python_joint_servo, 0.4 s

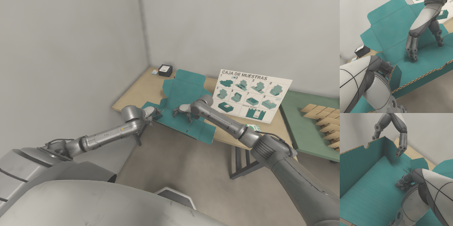R joints 54 17 -62 82 64 -53 -16, 623 110 797, 1 2 -100, 18 98 2, 99, tips 9 -6 134, 25 108 135, 7 109 135, -11 109 131. L joints 4 51 -33 124 17 -55 52, 535 274 819, 12 -17 -98, -98 11 -14, 70, tips 12 -8 134, 25 -95 135, 7 -93 135, -11 -94 131. Torso joints 743. Base. Camera 126 27 1438, 61 22 -76, 33 -94 0
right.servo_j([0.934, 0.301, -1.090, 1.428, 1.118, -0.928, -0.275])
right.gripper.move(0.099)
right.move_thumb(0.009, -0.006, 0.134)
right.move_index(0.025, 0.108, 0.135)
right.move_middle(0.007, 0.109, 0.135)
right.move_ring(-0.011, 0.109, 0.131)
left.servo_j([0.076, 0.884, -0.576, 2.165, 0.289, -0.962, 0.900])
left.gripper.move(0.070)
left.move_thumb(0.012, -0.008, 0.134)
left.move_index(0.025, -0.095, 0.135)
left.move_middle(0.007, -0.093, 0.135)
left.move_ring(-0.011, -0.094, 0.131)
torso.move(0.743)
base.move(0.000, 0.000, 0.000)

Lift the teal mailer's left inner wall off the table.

right.servo_j([0.936, 0.295, -1.104, 1.414, 1.107, -0.946, -0.253])
right.gripper.move(0.083)
right.move_thumb(0.010, -0.001, 0.135)
right.move_index(0.025, 0.109, 0.135)
right.move_middle(0.008, 0.095, 0.137)
left.servo_j([0.026, 1.100, -0.468, 2.096, 0.650, -0.704, 0.823])
left.gripper.move(0.078)
left.move_thumb(0.011, -0.002, 0.134)
left.move_index(0.025, -0.100, 0.135)
left.move_middle(0.007, -0.100, 0.135)
left.move_ring(-0.011, -0.100, 0.131)
